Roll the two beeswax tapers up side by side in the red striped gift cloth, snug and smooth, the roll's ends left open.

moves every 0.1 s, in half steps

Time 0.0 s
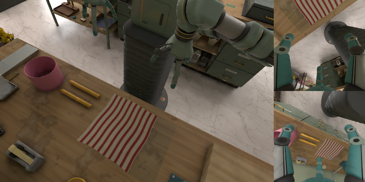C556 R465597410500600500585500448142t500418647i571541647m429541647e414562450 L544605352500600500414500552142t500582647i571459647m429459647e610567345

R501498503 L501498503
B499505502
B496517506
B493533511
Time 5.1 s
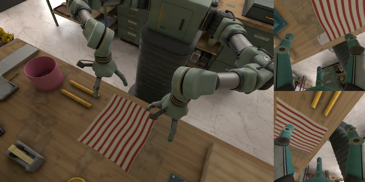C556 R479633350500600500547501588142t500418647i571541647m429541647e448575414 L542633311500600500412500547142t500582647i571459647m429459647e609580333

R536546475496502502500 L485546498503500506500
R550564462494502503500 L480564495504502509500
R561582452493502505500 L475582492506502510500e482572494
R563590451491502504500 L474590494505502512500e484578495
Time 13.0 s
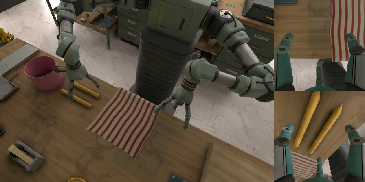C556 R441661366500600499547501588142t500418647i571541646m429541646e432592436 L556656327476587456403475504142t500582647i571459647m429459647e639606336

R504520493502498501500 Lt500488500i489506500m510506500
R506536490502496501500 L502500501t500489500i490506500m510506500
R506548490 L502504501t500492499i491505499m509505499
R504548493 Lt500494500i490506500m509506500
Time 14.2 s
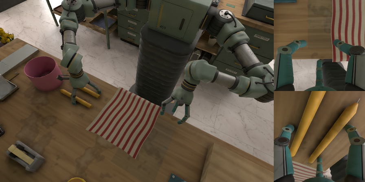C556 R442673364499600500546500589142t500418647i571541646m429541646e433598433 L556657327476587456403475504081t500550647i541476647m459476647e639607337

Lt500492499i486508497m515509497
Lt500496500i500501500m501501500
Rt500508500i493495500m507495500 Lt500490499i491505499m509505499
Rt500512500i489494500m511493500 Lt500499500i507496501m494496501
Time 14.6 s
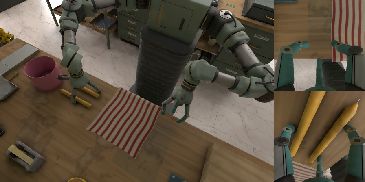C556 R442673364499600500546500589139t500422647i567539647m433539647e433598433 L556657327476587456403475504066t500544646i534480646m466480646e639607337

Rt500511500i490494500m510494500 Lt500501500
Rt500509500i490495500m510494500
Rt500494500i490494500m510494500 Li503498500
Ri490494500m510494500
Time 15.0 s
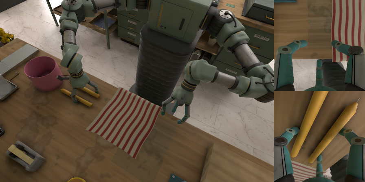C556 R442673364500600500546500589116t500428647i554532647m445532647e433598433 L556657327476587456403475504076t500546646i540477646m461477647e639607337

Ri490494500m510494500
Ri490494500m511494500
Ri490494500m511494500
Ri490494500m511494500
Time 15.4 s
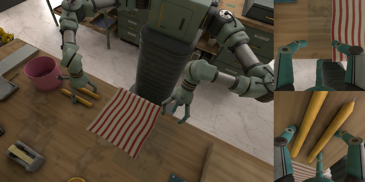C556 R442673364500600500546500589103t500423647i543525647m456526646e433598433 L556657327476587456403475504076t500546646i540477646m460477647e639607337

Ri490494500m511494500
Ri490494500m510494500
Ri490494500m510494500
Rt500513501i493496499m507496499
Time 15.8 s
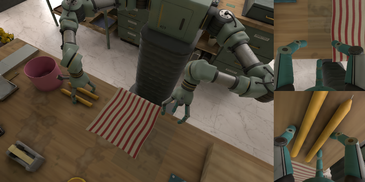C556 R442673364500600500546500589087t500423647i533519647m467520646e433598433 L556657327476587456403475504076t500546646i540477646m460477647e639607337

Rt500532500i478487492m522487492
Rt500545496i466480481m534480482
Rt500543492i464479478m536479479
Rt500534490i472484483m528484483
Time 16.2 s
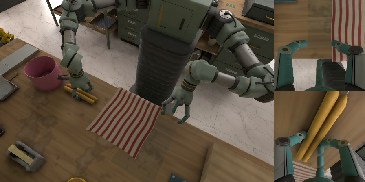C556 R442673364499600500546500589029t500454647i506508636m494508636e433598433 L556657327476587456403475504076t500546646i540477646m460477647e639607337

Rt500534489i483485491m517485491
Rt500531491i483486491m517486491
Rt500526493i486487491m513487491
Rt500510501i524510507m477509506
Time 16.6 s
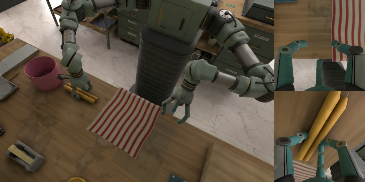C556 R442672364499600500546501589027t500457646i506509641m494509641e433598433 L556657327475587456403475504076t500546646i540477646m460477647e639607337

Rt500513501i529512507m477509506
Rt500515500i526510506m476509506
Rt500511500i518505502m483505503
Ri511501500m488501501
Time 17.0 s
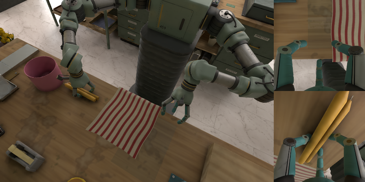C556 R442673364499600500546500589051t500470647i531520647m472519646e433598433 L556657327476587456403475504076t500546646i540477646m460477647e639607337

R502496504m491499501
R502492504t500502499i504498500m494498501
R502482501i500497501m497497501
R502466501t500500499i497496500m499497500
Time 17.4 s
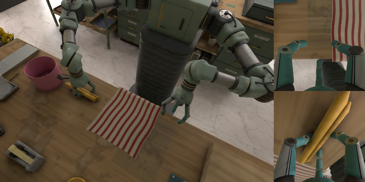C556 R442671364500600500546500589057t500471647i536519647m465518648e433598433 L556657327476587456403475504076t500546646i540477646m460477647e639607337

R502456501t500500499i496496500m501497500
R501458503t500499499i495496499m503498499
R501470503t500498500i495499500m505499500
R501482503t500497500m505500499
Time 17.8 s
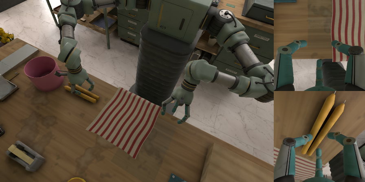C556 R442665364499600500546500589051t500470646i531516647m468516647e433594433 L556657327476587456403475504076t500546646i540477646m460477647e639607337

Ri497501500
hold
Rm501500500
hold
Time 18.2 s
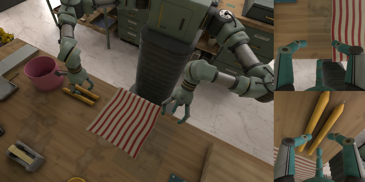C556 R442665364500600500546500589050t500467646i529517647m471516646e433593433 L556657327476587456403475504076t500546646i540477646m460477647e639607337

hold
hold
hold
Rt500491501i507504500m493505500
R502498501t500482501i515508500m485509500
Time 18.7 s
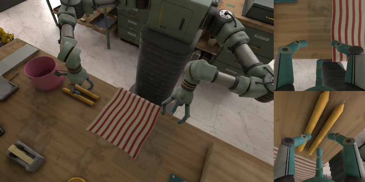C556 R442665364499600500546500589057t500463647i532518647m469518647e433593433 L556657327476587456403475504076t500546646i540477646m460477647e639607337

Rt500475500i521512500m479512500
R503500499500498500500t500476500i522513500m478513500
hold
R504500500
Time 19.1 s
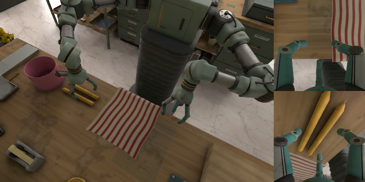C556 R442665364500600500545500589107t500438647i553531647m447531647e433594433 L556657327476587456403475504076t500546646i540477646m460477647e639607337

R504500500
hold
R503504499
R502508501
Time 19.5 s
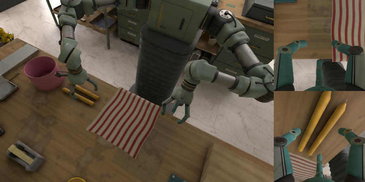C556 R443666363500600500545500589113t500436647i556533647m444533647e433594432 L556657327476587456403475504076t500546646i540477646m460477647e639607337

R502520501
R501530503
R501534503
R501528503
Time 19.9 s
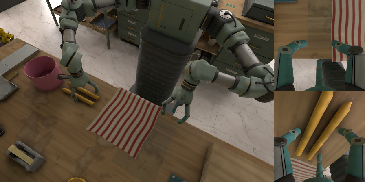C556 R443671363500600500545500589113t500436647i556533647m444533647e434597432 L556657327476587456403475504076t500546646i540477646m460477647e639607337

R502516501
hold
hold
Rm499499500
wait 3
Rt500508500i494496500m507496500
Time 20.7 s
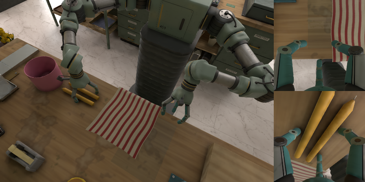C556 R443673363500600500545500589113t500436647i556533647m444533647e434598432 L556657327476587456403475504076t500546646i540477646m460477647e639607337

R501498503500500500500t500512500i491495500m510494500
Ri491494500m510494500
Ri490494500m510494500
Rt500504500i490494500m510494500
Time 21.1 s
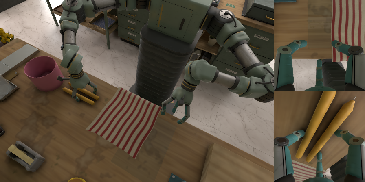C556 R443673363500600500545500589090t500447647i546527647m455526647e434598432 L556657327476587456403475504076t500546646i540477646m460477647e639607337

Rt500504500i490494500m510494500
Rt500505500i490494500m510494500
Rt500507500i490494500m510494500
Rt500511500i489494500m510494500
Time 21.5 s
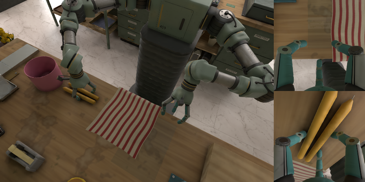C556 R443673363500600500545500589070t500453647i536521647m465520647e434598432 L556657327476587456403475504076t500546646i540477646m460477647e639607337

Rt500512500i495497500m504498500
Rt500512500i495497500m505498500
Rt500507498i491495498m509495498
Rt500517494i476486490m524486490
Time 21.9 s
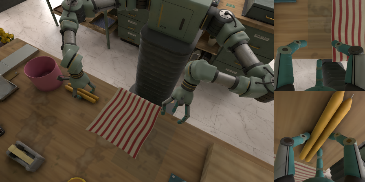C556 R442673363500600500545500589054t500462647i529518647m472518646e434598432 L556657327476587456403475504076t500546646i540477646m460477647e639607337

Rt500527489i465479481m534479481
Rt500526490i475483486m524482486
Rt500524492i490485494m510485494
Rt500506500i520503507m479503507
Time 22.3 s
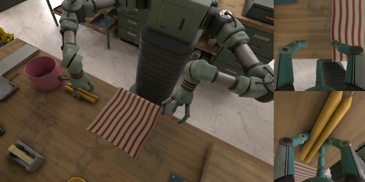C556 R443673363500600500545500589034t500462646i511514641m489515641e434598432 L556657327476587456403475504076t500546646i540477646m460477647e639607337

Rt500507500i524504507m476504507
Rt500508500i526504506m474504506
Rt500509500i518502503m482502503
Rt500509499i512500502m488500502
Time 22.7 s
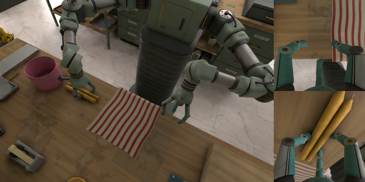C556 R442672363500600500545500589060t500465648i535520648m466520648e434598432 L556657327476587456403475504076t500546646i540477646m460477647e639607337

Ri507498501m492498501
Rt500508498i504497500m495497500
Ri502496500m497495500
R501498503i500495500m499495500
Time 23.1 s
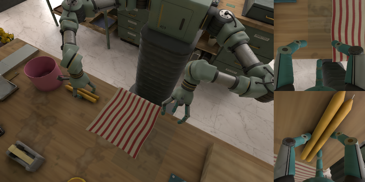C556 R443672363500600500545500589062t500465648i536521648m464521648e434598432 L556657327476587456403475504076t500546646i540477646m460477647e639607337

R501492503t500508497i499494500m500494500
R501480503t500509497i498494499m502493499
R501464503i496493499m503493499
R501454503i495492498m504492499
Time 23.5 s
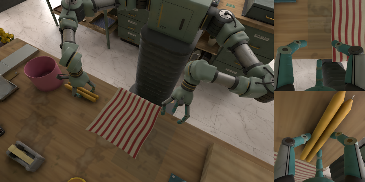C556 R442669363500600500545500589061t500465647i535520648m465520648e434597432 L556657327476587457403475504076t500546646i540477646m460477647e639607337

R501458503t500510497i494492498m505492499
R502472501i493491497m507491498
R502484501i492491498m508491498
Rt500511496i492491497m509491497
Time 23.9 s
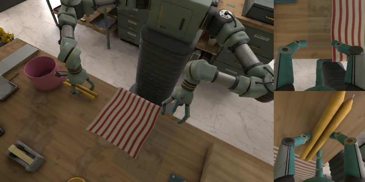C556 R442665363500600500545500589059t500464647i533519647m466519648e433594432 L556657327476587456403475504076t500546646i540477646m460477647e639607337

Rt500512496i491491497m509490497
Rt500513496i491490497m510490497
Ri490490497m510490497
Rt500514496m511490497
Rt500515496i490490497m511490496
R502496501i490490497
Rt500516496m510490496
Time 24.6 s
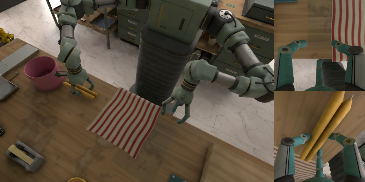C556 R442665363500600500545500589055t500464647i530518647m470518647e433593432 L556657327476587456403475504076t500546646i540477646m460477647e639607337

Rt500516495i490489496m510489496
Rt500517495
hold
Rt500518495i491489496
R509496501t500519494i491488496m509488496
R523496497
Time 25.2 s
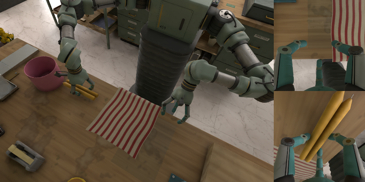C556 R443665363500600500545500589053t500464647i529518647m471518647e434593432 L556657327476587456403475504076t500546646i540477646m460477647e639607337

R547496491t500520494
R578496481
R605496471t500521494
R624496466500502500500i491487496m509487496
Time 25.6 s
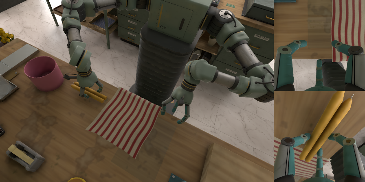C556 R457665359500600500545500589053t500464647i529518647m471518647e436594427 L556657327476587456403475504076t500546646i540477646m460477647e639607337

R631496463t500521493
R632496464t500522493
R632496464
R632496464i491486496m510486496
